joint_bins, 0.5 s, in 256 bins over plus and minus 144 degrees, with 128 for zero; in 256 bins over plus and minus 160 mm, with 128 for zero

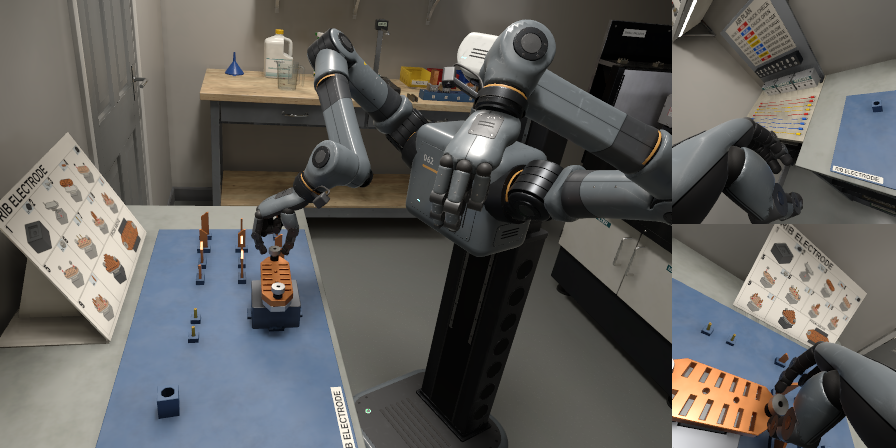R joints 128 43 -113 116 90 -77 129, 546 -35 129, 0 0 -100, 78 -63 0, 16, tips 15 23 123, 25 67 125, 6 45 63, -13 42 57. L joints 139 106 -100 121 92 -97 64, 473 355 375, -1 0 -100, -88 -47 1, 35, tips 17 -21 124, 26 -72 125, 6 -72 124, -13 -40 67. Torso joints 584. Base. Camera 939 779 650, -49 -74 -45, -85 51 9

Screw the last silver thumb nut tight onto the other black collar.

124 144 125 135 114 157 83 44 128 128 128 127 129 128 128 128 135 128 127 134 128 128 128 128 128 128 128 92 128 128 128 128 128 128 128 128 128 128 128 128 128 128 128 128
